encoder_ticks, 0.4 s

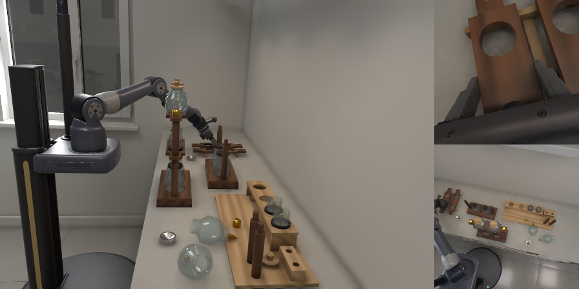R joints -44 83 33 -42 40 -111, 666 456 851, 64 2 -77, 4 -100 1, 72. Torso joints 574. Base. Camera 434 -1409 1399, 12 95 -28, 99 -11 5
1544,2996,2425,1568,2506,788,72,574,0,0,2048

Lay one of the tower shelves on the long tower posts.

1545,2985,2431,1572,2510,782,61,574,0,0,2048
